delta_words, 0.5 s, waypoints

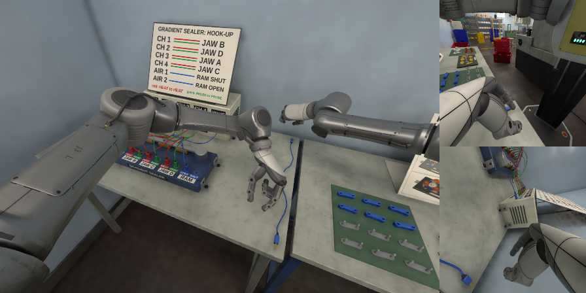R 308 457 676, 21 76 62, -93 -3 36, 15, tips 15 29 134, 17 72 136, 7 47 80, -11 43 71. L 109 462 283, -37 81 -45, -82 -6 57, 15, tips 15 -29 134, 17 -72 136, 7 -47 80, -11 -43 71. Base. Head 0 41. Camera 586, 0 66 75, 100 0 0

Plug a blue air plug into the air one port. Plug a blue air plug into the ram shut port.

R right 49 down 78 away 8 tipnear 1 cw 1 tipright 1 open 1t500499499i500500500m500500500r500500500 L right 74 down 72 near 35 tipnear 3 ccw 13 tipright 1 open 1t500500500i500500500m500500500r500500499 B500500500
